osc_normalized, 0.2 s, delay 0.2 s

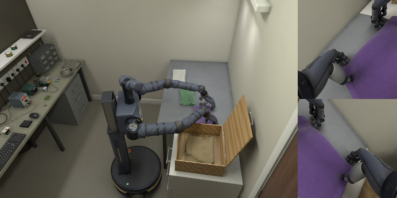R 716 19 20, -9 -1 -100, 99 8 -9, 46, tips 15 16 125, 21 77 126, 4 78 126, -12 79 122, -27 81 109. L 749 219 20, -9 3 -100, -92 38 9, 46, tips 15 -16 125, 21 -77 126, 4 -77 125, -13 -79 121, -27 -81 109. Base. Camera 218 -1262 1517, -1 75 -67, 100 -4 -7

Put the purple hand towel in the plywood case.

[-0.019, 0.001, 0.001, -0.001, 0.023, 0.000, 0.39, 0.002, 0.014, 0.001, 0.000, -0.024, 0.000, 0.000, -0.027, 0.000, 0.000, -0.022, 0.000, 0.000, -0.023, 0.000, -0.012, 0.005, 0.000, 0.012, 0.021, 0.000, 0.36, -0.001, -0.021, 0.001, 0.000, 0.023, 0.000, 0.000, 0.021, 0.000, 0.000, 0.022, 0.000, -0.004, 0.023, 0.000, 0.000, 0.000, 0.000]
